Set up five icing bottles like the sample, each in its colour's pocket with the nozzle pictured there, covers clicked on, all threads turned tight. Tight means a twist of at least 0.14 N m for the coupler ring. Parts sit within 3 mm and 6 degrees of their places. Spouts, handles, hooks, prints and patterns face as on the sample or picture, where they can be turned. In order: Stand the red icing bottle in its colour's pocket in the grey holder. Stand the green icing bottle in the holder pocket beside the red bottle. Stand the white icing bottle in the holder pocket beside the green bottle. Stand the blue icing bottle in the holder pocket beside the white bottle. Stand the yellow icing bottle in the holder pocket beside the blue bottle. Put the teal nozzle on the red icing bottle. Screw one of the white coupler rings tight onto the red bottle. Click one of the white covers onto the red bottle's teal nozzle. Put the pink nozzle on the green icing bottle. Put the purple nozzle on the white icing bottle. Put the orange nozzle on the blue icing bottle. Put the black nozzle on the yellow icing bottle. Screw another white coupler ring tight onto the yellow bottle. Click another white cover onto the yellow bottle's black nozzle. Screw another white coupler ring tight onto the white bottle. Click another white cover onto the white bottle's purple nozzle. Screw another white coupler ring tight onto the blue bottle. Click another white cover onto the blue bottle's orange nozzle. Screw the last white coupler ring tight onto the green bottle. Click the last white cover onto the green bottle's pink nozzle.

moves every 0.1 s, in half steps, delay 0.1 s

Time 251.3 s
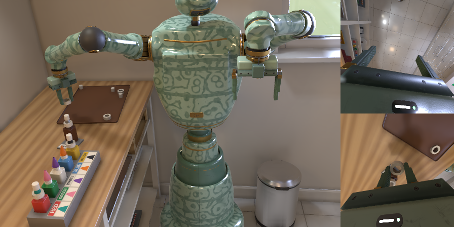C530 R374680606500600501577499564035e424597564 L557630494500600501599500488110e603590547

R511486395497470499500e560490480
R513488396499470498500e555490485
R515488395500470500500
R515488395498470501500
R516490397498470501500
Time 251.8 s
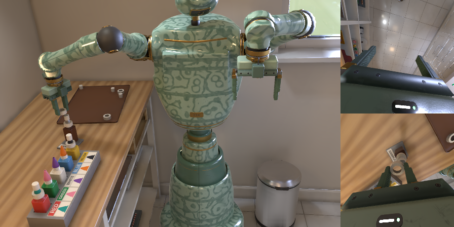C530 R377676574500600501553499585035e444596557 L557630494500600501599500488110e603590547

R516490397497470499500
R517488394497470499500
R515488395498470501500
R516490397500470500500
R516490397499470498500e502504499
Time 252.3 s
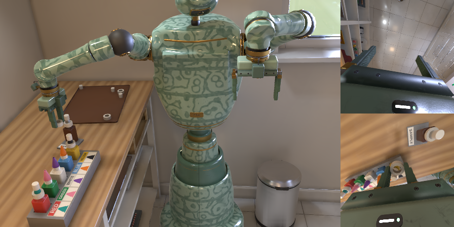C530 R381674545500600501527499596035e451599555 L557630494500600501599500488110e603590547

R516488397497470499500
R513486396497470499500
R514488398498470501500
R514490405498474501500
R512494419497478499500
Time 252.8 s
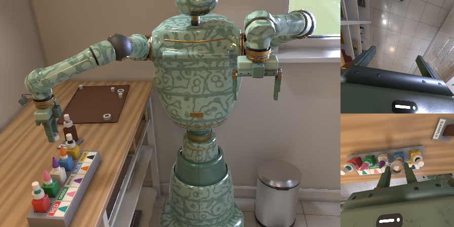C530 R385671516500600501500499600035e447604553 L557630494500600501599500488110e603590547

R508506437497482499500
R505518453497486499500
R501524472497492499500
R500524491
R500516500
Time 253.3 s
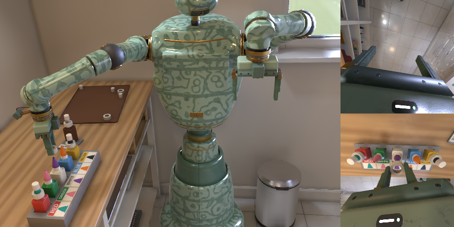C530 R387675505500600500489500599035e441610553 L557630494500600501599500488110e603590547

R500506500
hold
R499500503
hold
hold
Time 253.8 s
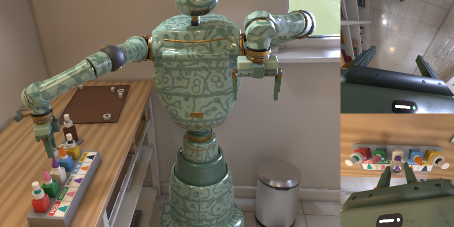C530 R387677505500600500489500599035e441611553 L557630494500600501599500488110e603590547

hold
R499510503
R498520505
R497530504
R498536501e496516497
R500540500e497516499
